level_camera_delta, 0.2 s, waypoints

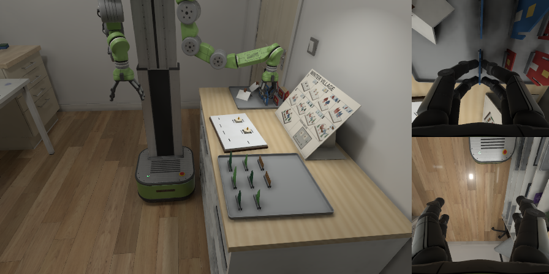R -374 518 1087, 0 100 0, 99 0 11, 126, tips 18 -74 147, 18 74 147, -18 74 147, -18 -74 147. L 383 599 1331, 0 100 -1, 100 0 10, 1, tips 19 7 147, 18 -10 146, -18 -9 147, -18 10 146. Base. Camera 1524, 1 57 82, 100 -3 0

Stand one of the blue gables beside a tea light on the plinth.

R500500499500500500500 L500500500501500500499t500500499i500504500m500503499r500496500 B500500500
